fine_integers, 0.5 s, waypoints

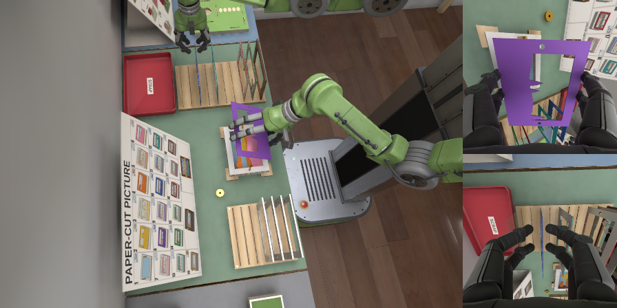R 619 -322 162, 0 0 -100, -100 -1 0, 19, tips 18 -18 146, 18 17 147, -18 17 147, -18 -17 147. L 473 5 141, 55 -1 -84, 84 0 55, 125, tips 18 72 147, 18 -68 147, -18 -68 147, -18 71 146. Base. Camera 621 343 941, -9 -34 -94, -99 13 5
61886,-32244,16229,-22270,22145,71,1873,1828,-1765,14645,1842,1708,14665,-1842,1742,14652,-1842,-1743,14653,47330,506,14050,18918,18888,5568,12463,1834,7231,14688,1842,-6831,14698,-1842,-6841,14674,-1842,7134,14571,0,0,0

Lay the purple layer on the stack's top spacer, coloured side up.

61905,-32222,16208,-22265,22134,-8,1889,1829,-1780,14649,1842,1742,14676,-1842,1775,14663,-1842,-1771,14703,48200,1438,8958,22190,22238,2,11019,1835,5500,15116,1842,-4131,15098,-1842,-4041,15074,-1842,3534,15071,10,4,2
